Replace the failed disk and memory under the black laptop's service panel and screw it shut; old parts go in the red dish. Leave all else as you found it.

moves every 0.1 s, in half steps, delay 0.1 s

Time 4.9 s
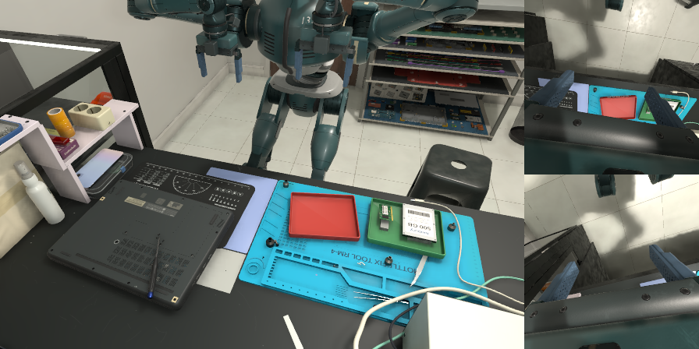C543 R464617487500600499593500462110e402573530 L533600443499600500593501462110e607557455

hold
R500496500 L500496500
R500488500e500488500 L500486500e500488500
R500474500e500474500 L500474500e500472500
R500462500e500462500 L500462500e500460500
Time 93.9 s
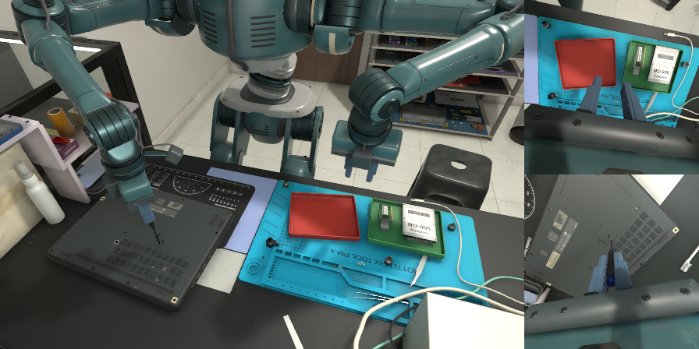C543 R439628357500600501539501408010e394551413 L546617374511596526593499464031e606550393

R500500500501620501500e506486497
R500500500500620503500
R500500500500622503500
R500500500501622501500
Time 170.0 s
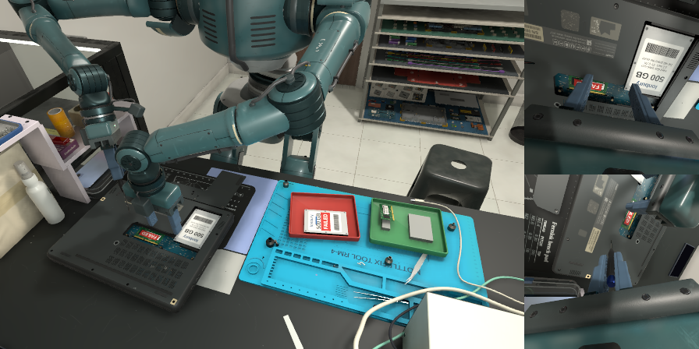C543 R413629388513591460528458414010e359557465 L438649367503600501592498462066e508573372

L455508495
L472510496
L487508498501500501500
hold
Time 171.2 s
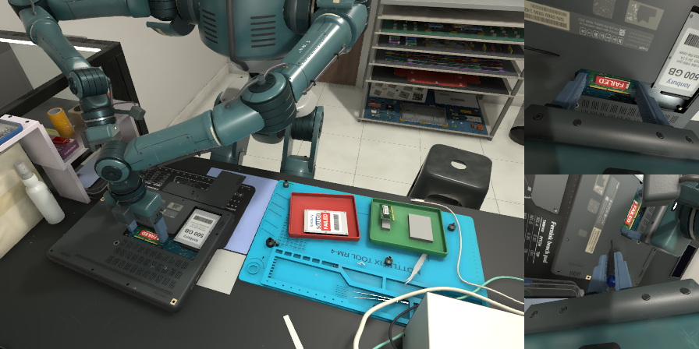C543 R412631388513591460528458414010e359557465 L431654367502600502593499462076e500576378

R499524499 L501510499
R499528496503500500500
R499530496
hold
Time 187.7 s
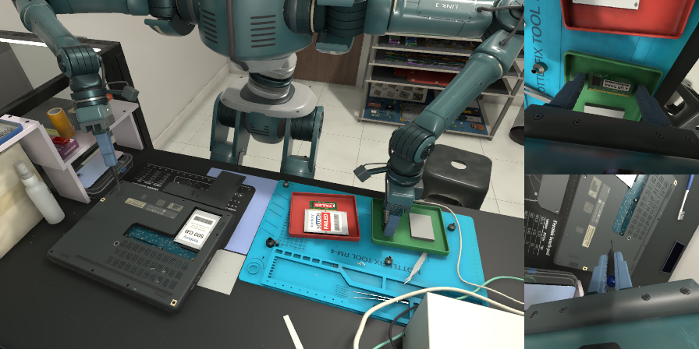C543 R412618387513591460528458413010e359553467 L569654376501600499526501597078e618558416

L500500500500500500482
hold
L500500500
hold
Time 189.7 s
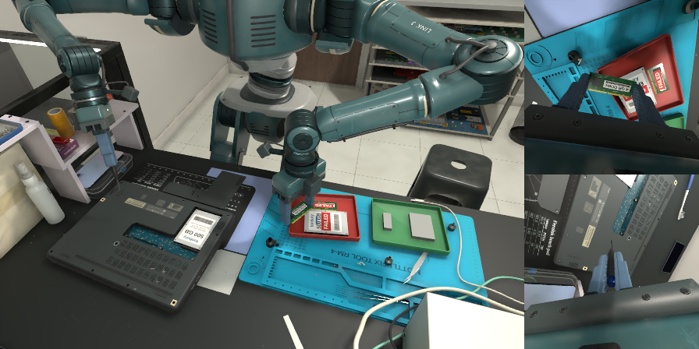C543 R412618387513591460528458413010e359553467 L509643371502600500581499559067e579563371

L370502493503566500500e373500450
L372502491501566501500
L374502491501564501500
L373502493501564501500
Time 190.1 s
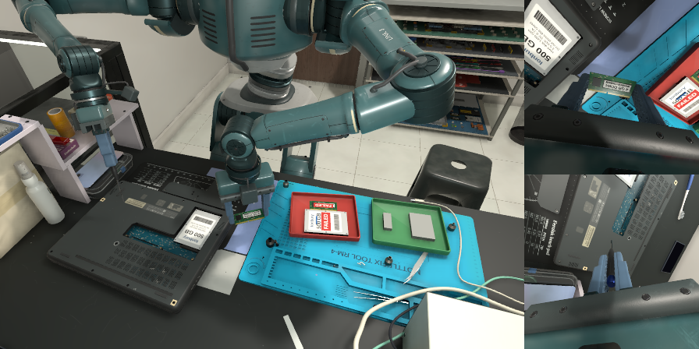C543 R412618387513591460528458413010e359553467 L485644370502600500598498520067e558564363

L374504491501562501500
L376504493501558501500
L381506493501552501500
L391508492500538503500
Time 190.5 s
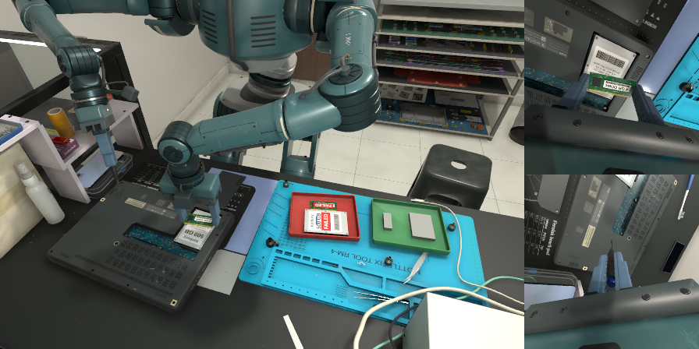C543 R412618387513591460528458413010e359553467 L458645368503600502597498476067e532566363

L401512492499524501500
L413516492499510501500
L422518494
L441516494
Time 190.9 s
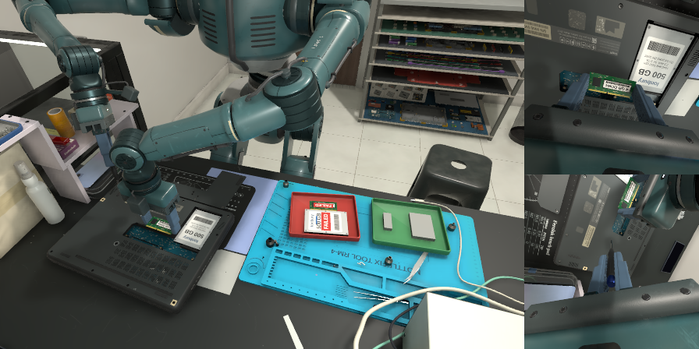C543 R412618387513591460528458413010e359553467 L436648367502600502592499461067e506572373

L461516495
L482514495
L495510497
hold
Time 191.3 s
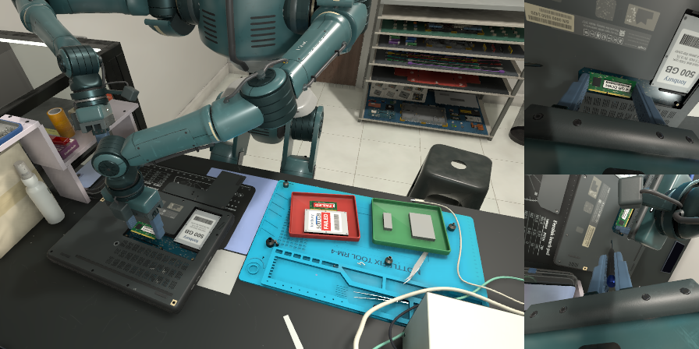C543 R412618387513591460528458413010e359553467 L430651366502600502592499462067e500574377

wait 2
L501502499
hold
L501506499
L503508500
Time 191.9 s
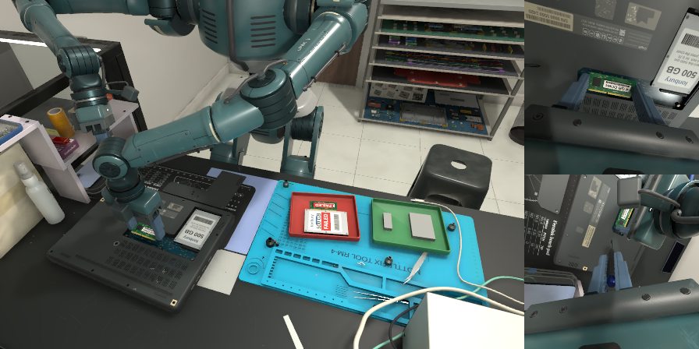C543 R412618387513591460528458413010e359553467 L430651366502600502592499462067e500574377

L503512500501500499500
L501512499
L500512500
L500512500
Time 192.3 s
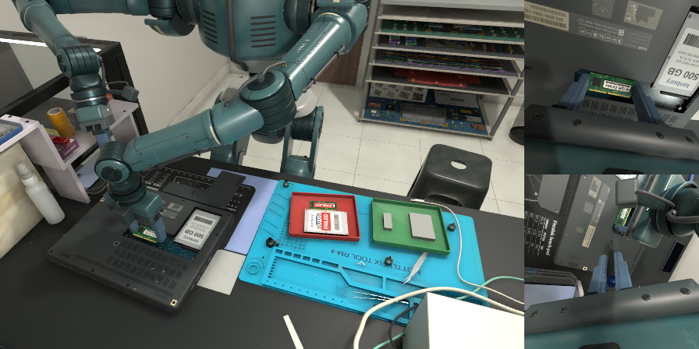C543 R412618387513591460528458413010e359553467 L431653366502600502592499462067e500576378

L500510500
L500506500
hold
hold
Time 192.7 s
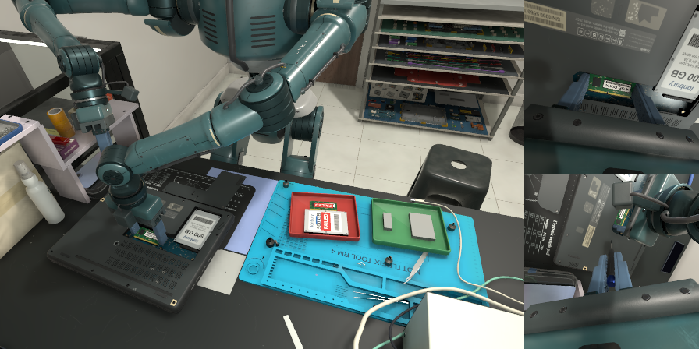C543 R412618387513591460528458413010e359553467 L431655366502600502592499462067e500577378

hold
L501502499500500500510
L501502499500500500507
hold
hold
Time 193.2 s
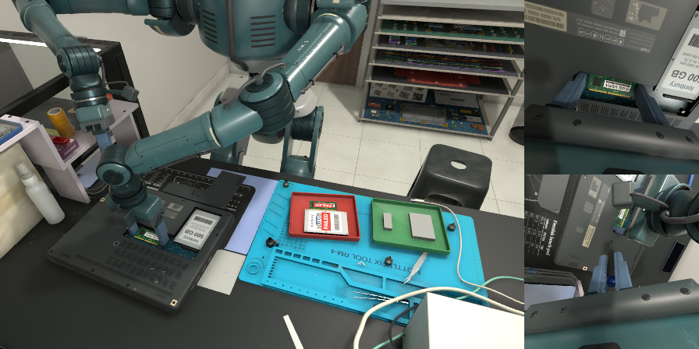C543 R412618387513591460528458413010e359553467 L431655366502600502592499462074e500577378

hold
L500500500
L500496500
L500490500
L500488500
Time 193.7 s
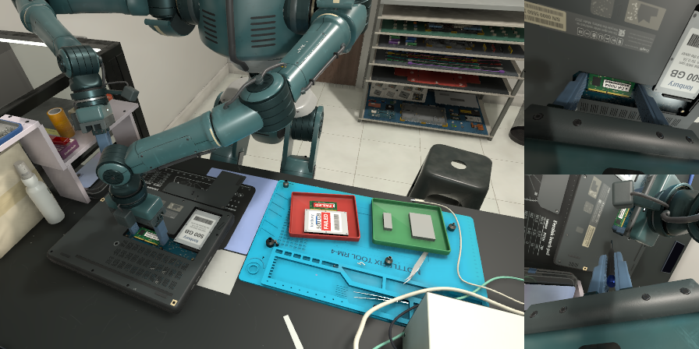C543 R412618387513591460528458413010e359553467 L431655366503600502592498462074e500576378

L500490500
hold
L499498501499500501500
L499498501499500501460
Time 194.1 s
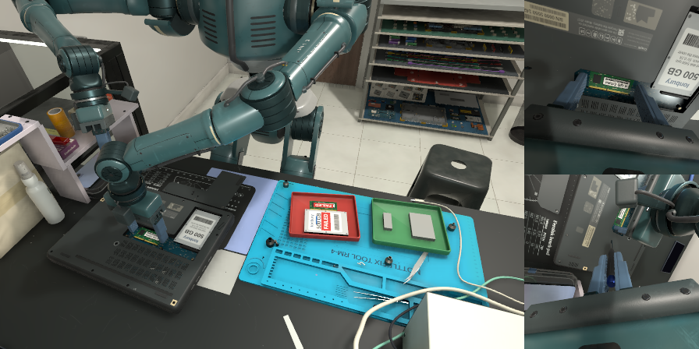C543 R412618387513591460528458413010e359553467 L431653366502600502592499462074e500575377

L500500500500500500460
L500500500500500500460
L500500500500500500467
hold
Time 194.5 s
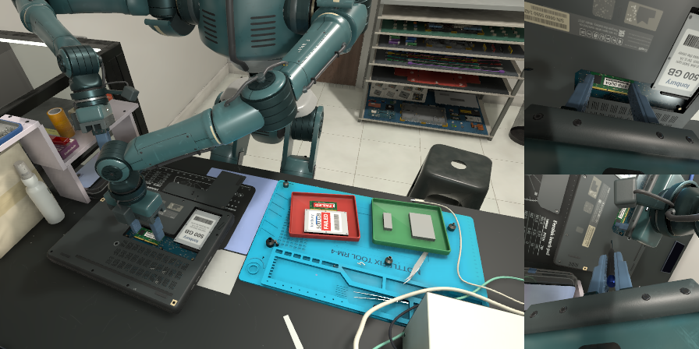C543 R412618387513591460528458413010e359553467 L431653366502600502592499462049e501575377

hold
hold
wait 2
L500502500
L500506500
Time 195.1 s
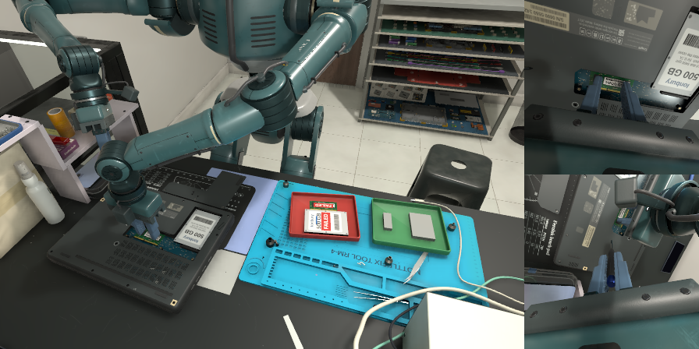C543 R412618387513591460528458413010e359553467 L431653366502600502593499462030e501575377

L501512501
L501514501
L500516500
L500522500
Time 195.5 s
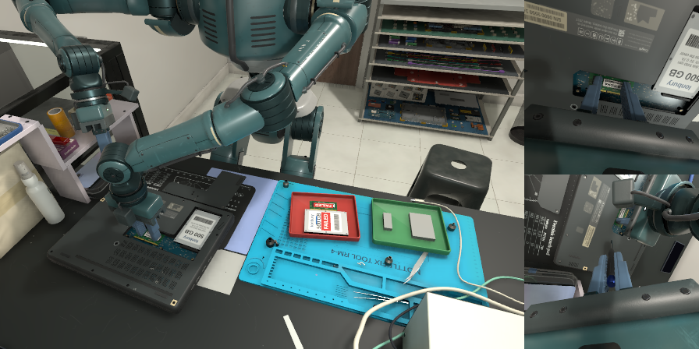C543 R412618388513591460528458413010e359553467 L431654366502600501593499462030e500576378

L500530500
L501534501
L501538501
L501540501
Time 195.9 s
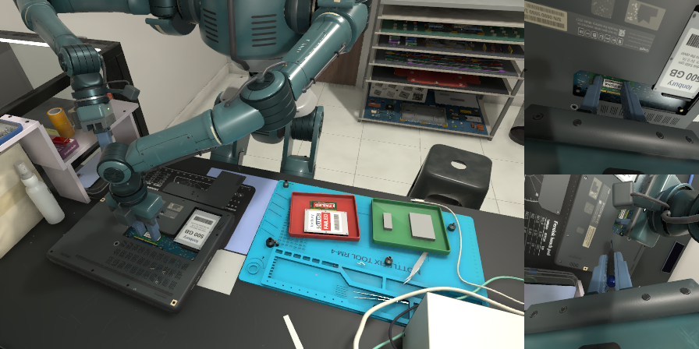C543 R413618388512591460528458414010e359553467 L431654366502600501593499462030e500576378

hold
hold
L500530500
L500520500
L501502501
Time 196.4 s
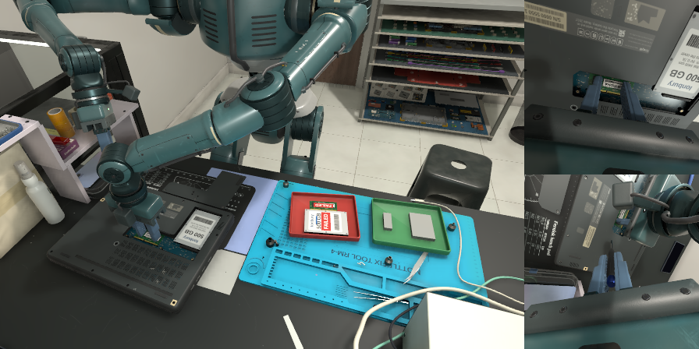C543 R413618388513591460528458413010e359553467 L431655366502600501592498462030e500576378

L505482503
L518466514
R501498499500498500500 L532458527
R499500493503488506500 L550470544
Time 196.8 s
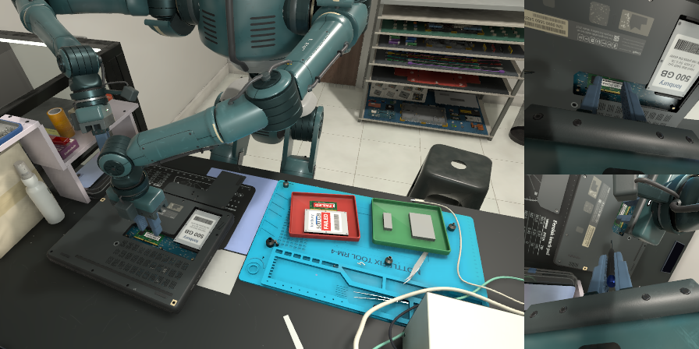C543 R412618387513591460528458413010e359553467 L433650368502600501592499462030e503574375

R498500483508476512500 L562480557500500500486
R495500467513454521500 L570492569
R494502454517434528500e521472422 L574498576500500500500
R493504447519420531500 L575504581
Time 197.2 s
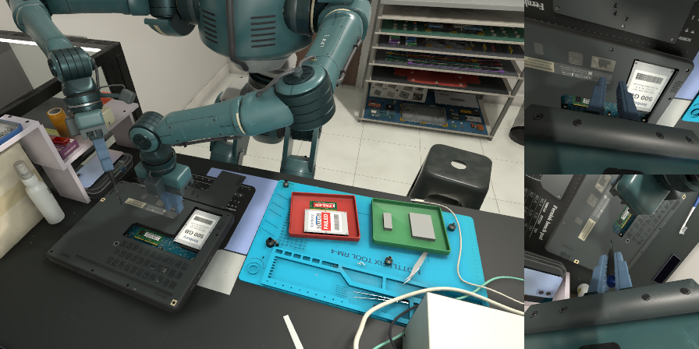C543 R412618381511596472559472425010e362550455 L449646383501600500592499462016e518569367

R492504443524414530500 L575504581500500500500
R493504444524414524500 L576504582
R496506447523418517500 L575506581499500501500
R497506460518438511500 L569510575
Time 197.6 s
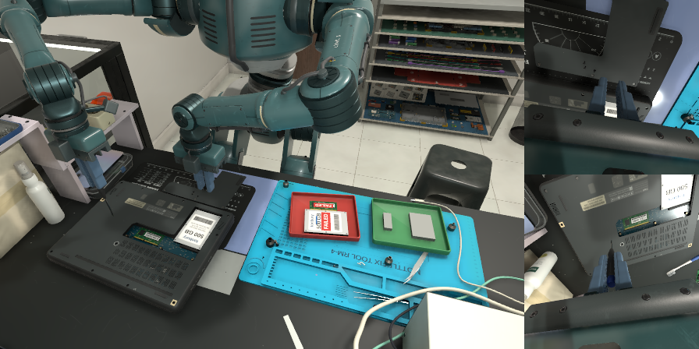C543 R410619369503600495596495472010e371548436 L465647400500600499593500462016e526568365

R497502473512458508500 L561516566
R498502489505478503500 L552520553
R499502496 L543524542
L530520527
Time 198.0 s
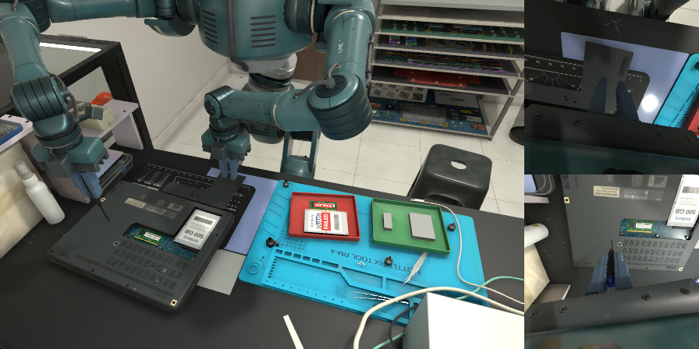C543 R410620366500600501600500491010e375548430 L475650411500600499592500462016e529571364

L517512517e501506501
L509506508
L503502503
hold
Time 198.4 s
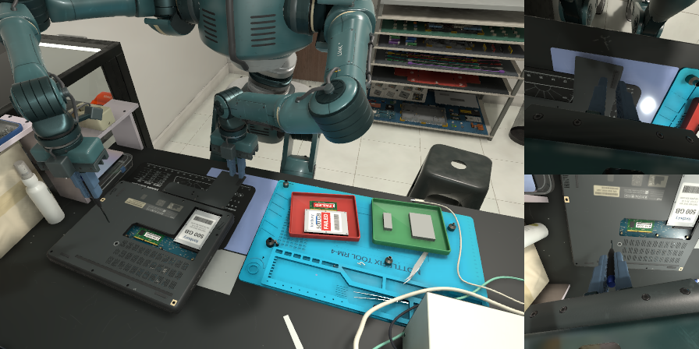C543 R410620366501600501600500491010e375548430 L479653415500600499592500462016e529573365

hold
L500504500
L501510499499498501500
L503516497
L504518496497500500500
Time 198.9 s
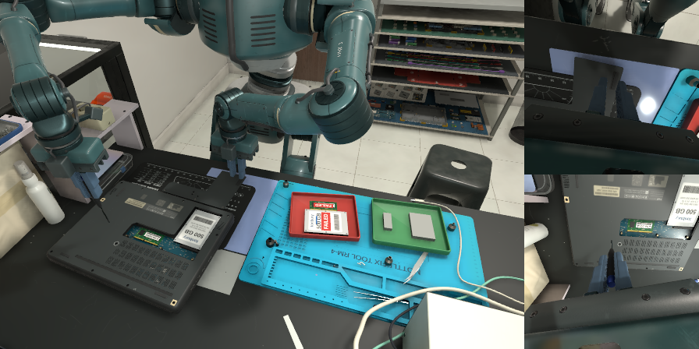C543 R410620366501600501600500491010e375548430 L479654414500600498593500463016e530574365

L503518497497500500500
L501516499497500500500
L501510499
L501504499
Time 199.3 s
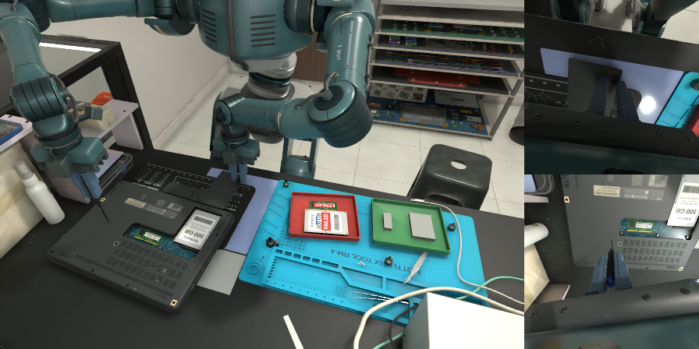C543 R410620366501600501600500491010e375548430 L479658414500600497593499463016e529576366

L500502500
L500502500500500500484
hold
hold
hold
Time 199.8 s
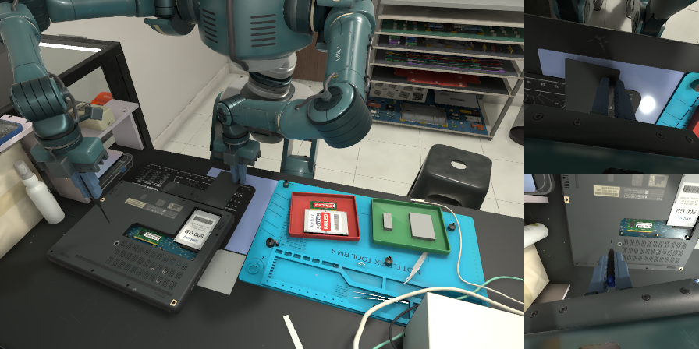C543 R410620366501600501600500491010e375548430 L479658414500600496593499463005e529576366

hold
L500498500
L500494500
L500482500503500500500
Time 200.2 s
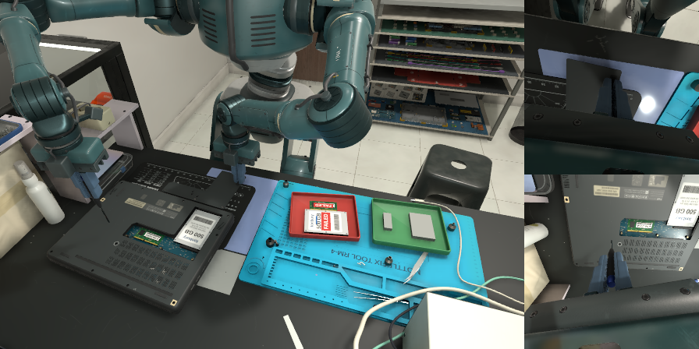C543 R410620366501600501600500491010e375548430 L480657414500600497593499463004e529576366

L500470500504500499500
L501460499506500497500
L497458494506500497500
L493466477506500497500
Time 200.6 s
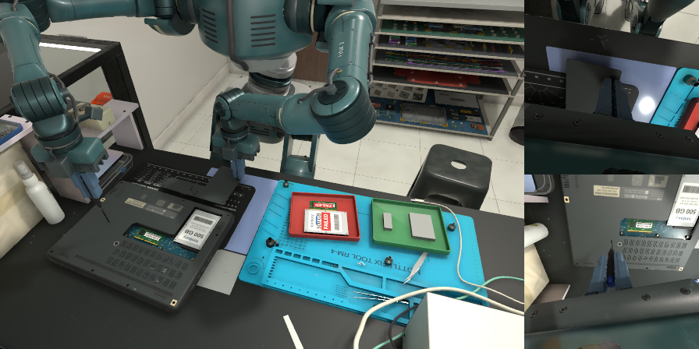C543 R410620366501600501600500491010e375548430 L480651414501600500593499463004e531571364

L488478460
L481490442
L478498431
L477500426
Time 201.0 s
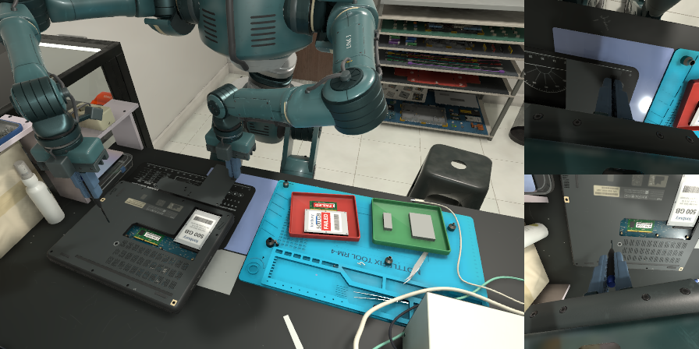C543 R410620366501600501600500491010e375548430 L477647406502600502593499463004e534567363

L477500424
L477500424499500501500
L477500426
L477500429
